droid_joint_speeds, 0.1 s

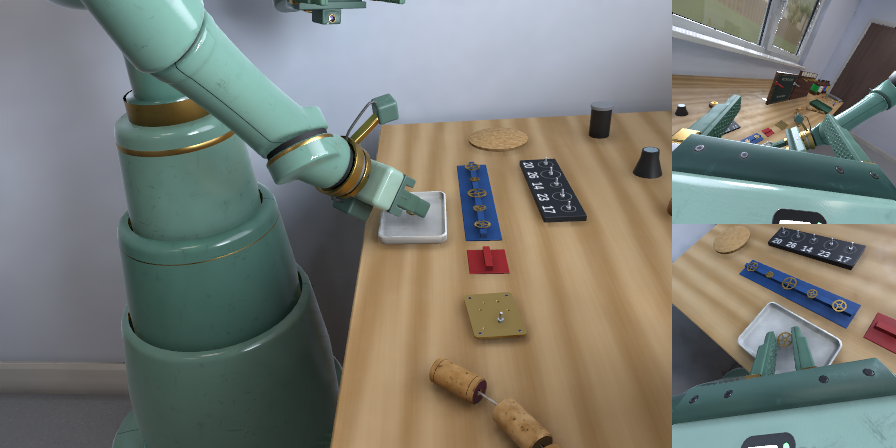R joints 1 26 -59 63 68 15 133, 304 -152 26, 65 42 -64, 55 -84 1, 21. L joints -22 2 -10 94 120 -67 93, 276 7 264, 41 -91 1, -90 -40 15, 110. Torso joints 512. Camera 178 -866 401, 3 88 -48, 99 -9 -10

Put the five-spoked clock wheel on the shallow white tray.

[0.05, -0.01, -0.08, -0.07, -0.03, 0.02, 0.10, 0.83, 0.00, 0.00, 0.00, 0.00, 0.00, 0.00, 0.00, 0.00, 0.000]
